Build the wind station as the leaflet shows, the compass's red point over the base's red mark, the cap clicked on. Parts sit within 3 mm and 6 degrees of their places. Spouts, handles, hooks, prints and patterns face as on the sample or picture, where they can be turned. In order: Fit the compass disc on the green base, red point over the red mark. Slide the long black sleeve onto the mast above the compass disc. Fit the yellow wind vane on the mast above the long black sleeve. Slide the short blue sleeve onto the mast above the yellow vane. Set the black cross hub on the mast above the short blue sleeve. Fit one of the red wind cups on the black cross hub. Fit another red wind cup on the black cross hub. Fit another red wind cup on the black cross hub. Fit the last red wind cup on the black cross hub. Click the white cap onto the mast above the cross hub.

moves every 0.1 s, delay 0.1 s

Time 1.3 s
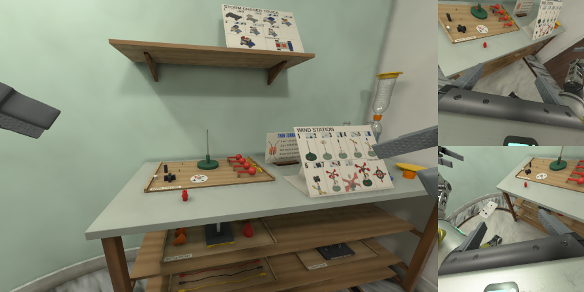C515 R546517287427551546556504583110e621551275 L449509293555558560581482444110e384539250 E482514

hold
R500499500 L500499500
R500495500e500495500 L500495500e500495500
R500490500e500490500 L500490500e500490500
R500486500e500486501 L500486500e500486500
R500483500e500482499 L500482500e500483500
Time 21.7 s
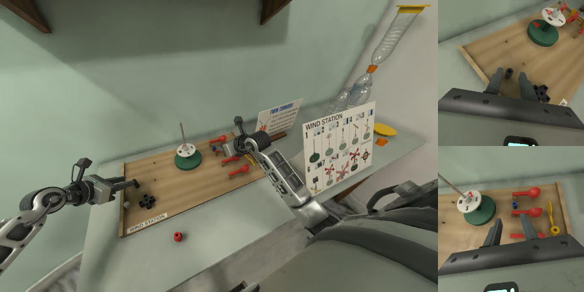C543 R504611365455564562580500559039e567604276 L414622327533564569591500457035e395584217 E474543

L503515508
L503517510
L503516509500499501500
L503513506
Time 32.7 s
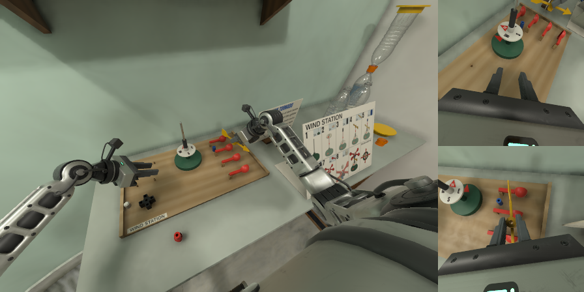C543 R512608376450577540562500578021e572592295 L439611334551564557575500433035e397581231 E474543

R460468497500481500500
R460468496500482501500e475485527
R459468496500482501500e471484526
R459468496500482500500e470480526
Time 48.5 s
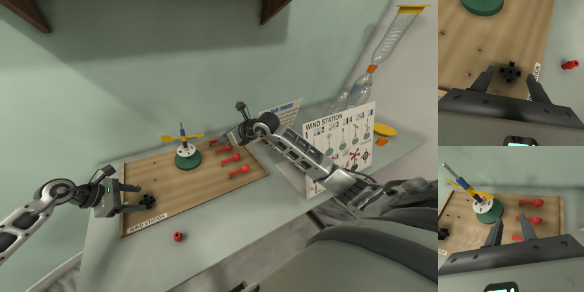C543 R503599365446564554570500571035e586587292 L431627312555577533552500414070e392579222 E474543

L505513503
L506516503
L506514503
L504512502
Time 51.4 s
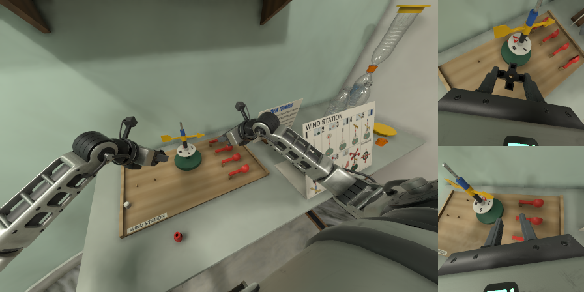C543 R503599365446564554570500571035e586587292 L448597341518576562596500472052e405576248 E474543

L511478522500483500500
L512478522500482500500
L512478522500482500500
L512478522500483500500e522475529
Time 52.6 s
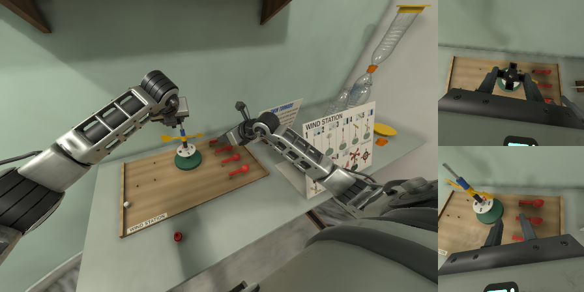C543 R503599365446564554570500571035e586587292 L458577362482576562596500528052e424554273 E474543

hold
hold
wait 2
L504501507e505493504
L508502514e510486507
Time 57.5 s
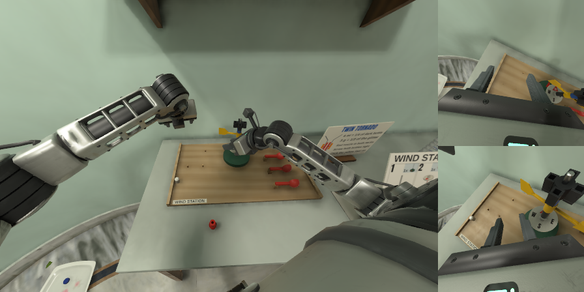C543 R508599353446564554570500571035e593586285 L464578360482576562596500527070e424549273 E474543

R501500500 L501500501 B500500510
R502500500 L502500501
hold
hold
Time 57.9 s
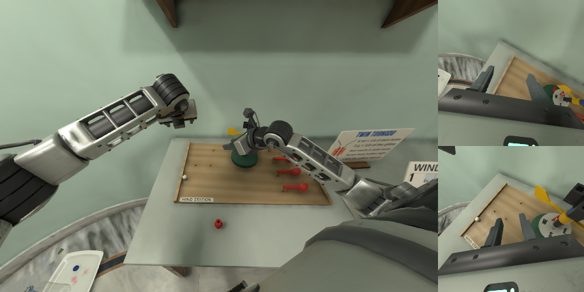C543 R509599353446564554570500571035e594586283 L464578360482576562596500527070e425549275 E474543

hold
R508501497500497500493 L498498500501500500465
R518503493500493500500 L496496500502500500500
R529507493499489499500 L493493499503500501500
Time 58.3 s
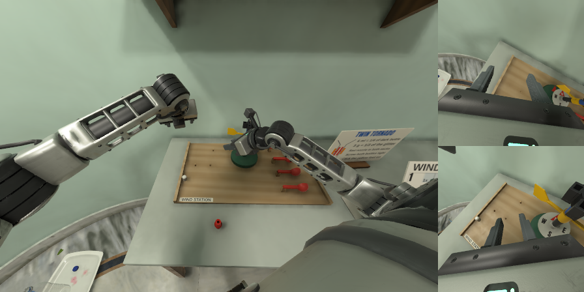C543 R511599352444564552568500573028e599582281 L464578360482576563596500527047e424549274 E474543

R538512497499485499500 L489491499503500501500
R542515502499483499500e529465489 L487489499504500501500
R543516507499483499500e516479492 L485487499505500502500
R543517510500483499500 L484486499506500502500
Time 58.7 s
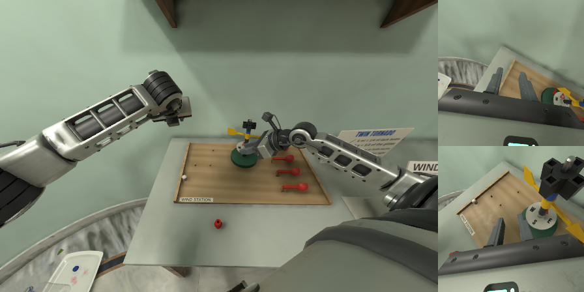C543 R528605352435566537550500587028e611568277 L459573359481572567596500527035e419548272 E474543

R543519511500483499500 L485487500506500501500
R542520512500483499500 L487489500504500501500
R541520513500483499500 L490491499503500501500
R542520514500483499500 L493493499503500501500
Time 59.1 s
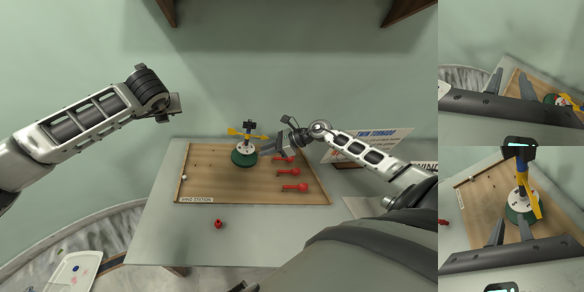C543 R547613358429567520527500596028e609569280 L453568359480566572596500527035e413547270 E474543

R541520513500484499500 L494496500
R533516511500487499500
R525512508500491499500
R516508504500494499500 L500500500
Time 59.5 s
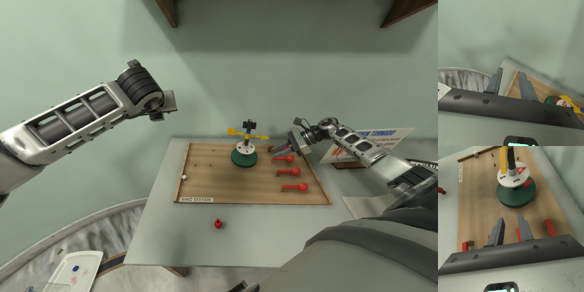C543 R563620363426567503505500600028e603571291 L451566359479565574596500527035e412547269 E474543

R509505502500497499500
hold
hold
hold
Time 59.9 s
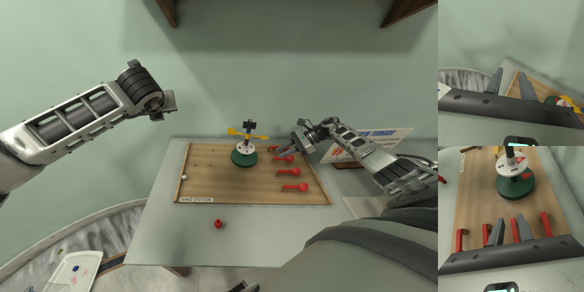C543 R567622364427568500501500600028e601571293 L451566359479565573596500527035e412547269 E474543

hold
hold
R500507500
R500514500
R500517500 L500500500
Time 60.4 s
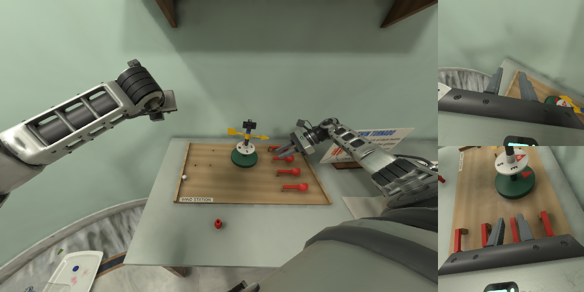C543 R566625364427568501501500600028e600572293 L451566359479565573596500527035e412547269 E474543

R501516500
R500513500
R500509500
R500505500
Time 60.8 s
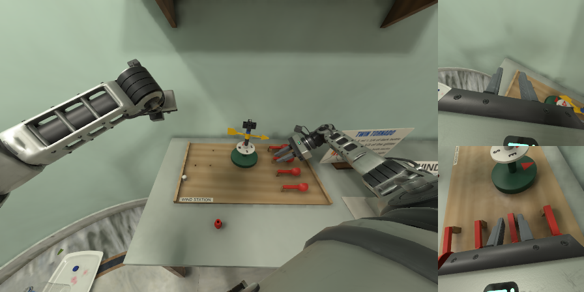C543 R567631364427568501501500600028e598574294 L451566359479565573596500527035e412547269 E474543

hold
R500500500
hold
R500500500500500500472
R500500500
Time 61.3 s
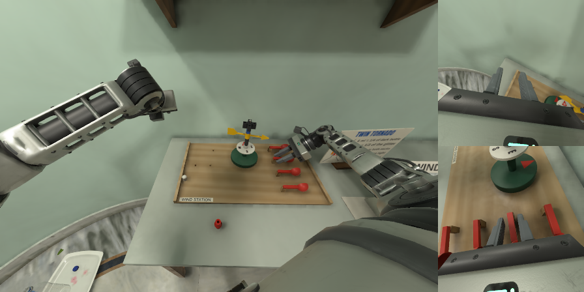C543 R567631364427568501501500600021e597574295 L451566359479565573596500527035e412547269 E474543

hold
hold
R500498500
R500489500
R500478500
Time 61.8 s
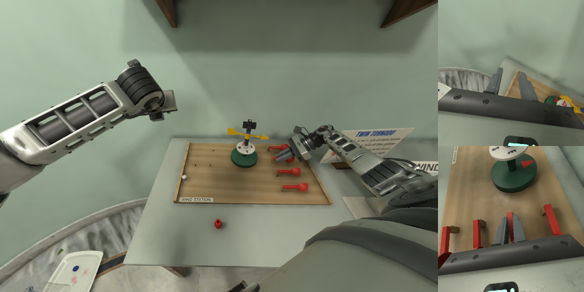C543 R567631364427568501501500600011e598573294 L451566359479565573596500527035e412547269 E474543

R500467500
R498458500500501500500e515485493
R494452501e515483494
R489451502500501499500e513481497
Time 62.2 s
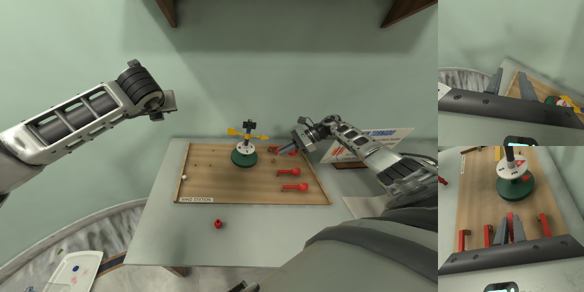C543 R566615364427568502502500600011e605567291 L451566359479565573596500527035e412547269 E474543

R482452504500503499500e510482499
R476454505500504499500e506485502
R470459506500505499500
R465463507500506499500
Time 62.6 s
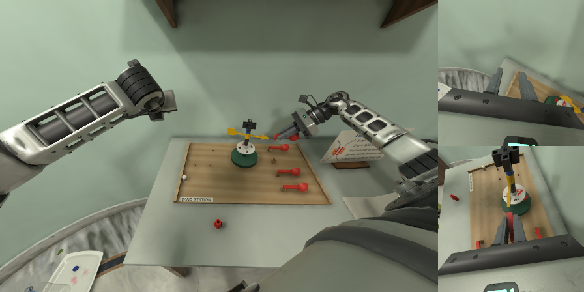C543 R557594366429570505507500600011e608560292 L451566359479565573596500527035e412547269 E474543

R465469507499506499500
R467475507500505500500
R476483506500504500500
R486491503
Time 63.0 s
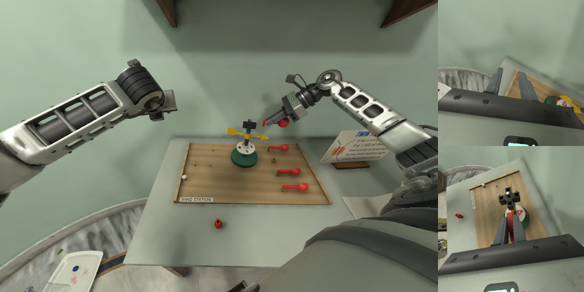C543 R542581368430571510515500599011e605558297 L451566359479565573596500527035e412547269 E474543

R493496501500501500500
R497499501
hold
hold
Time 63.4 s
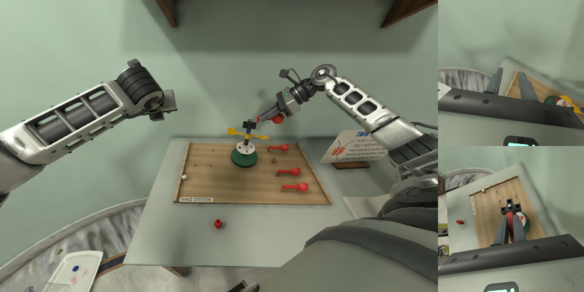C543 R539579369431571511516500599011e604558298 L451566359479565573596500527035e412547269 E474543

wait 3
R499500500
R497501500
R495501501
R495502501
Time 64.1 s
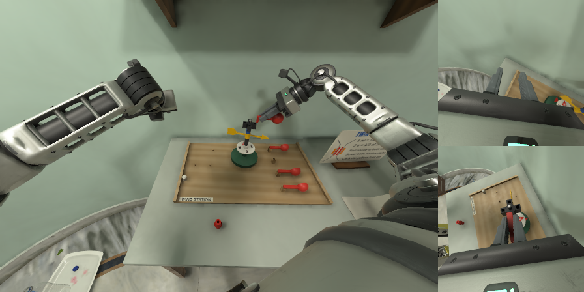C543 R539580369431571511516500599011e604559299 L451566359479565573596500527035e412547269 E474543

R496503501500501500500
R498504501
R499505500
R500506500
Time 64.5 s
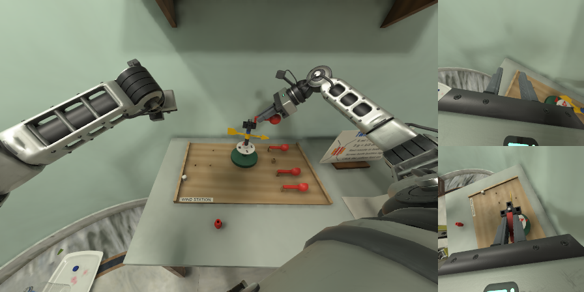C543 R537581370431571512517500599011e603559299 L451566359479565573596500527035e412547269 E474543

R500506500
R500507500
R500508500
R499509500
